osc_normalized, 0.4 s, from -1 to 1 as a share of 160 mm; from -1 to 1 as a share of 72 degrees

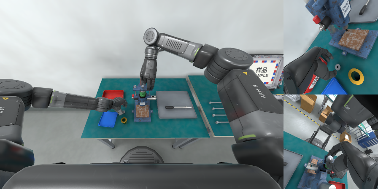R 431 -48 1060, 0 1 -100, -99 16 0, 19, tips 15 30 124, 23 63 125, 7 64 126, -10 42 56, -22 41 51. L 420 146 811, -1 0 -100, -87 50 0, 41, tips 15 -19 125, 24 -75 125, 6 -75 125, -10 -40 66, -21 -39 59. Base. Head 0 52. Camera 70 1 1443, 61 0 -79, 0 -100 0

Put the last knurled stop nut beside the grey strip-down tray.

[-0.003, 0.008, 0.014, 0.003, 0.001, 0.609, 0.92, 0.000, 0.000, 0.000, 0.000, 0.000, 0.000, 0.000, 0.000, 0.000, 0.000, 0.000, 0.000, 0.000, 0.000, 0.000, -0.001, 0.003, 0.000, 0.000, 0.000, 0.000, 0.14, 0.000, 0.000, 0.000, 0.000, 0.000, 0.000, 0.000, 0.000, 0.000, 0.000, 0.000, 0.000, 0.000, 0.000, 0.000, 0.000, 0.000, 0.000, 0.000, 0.000]
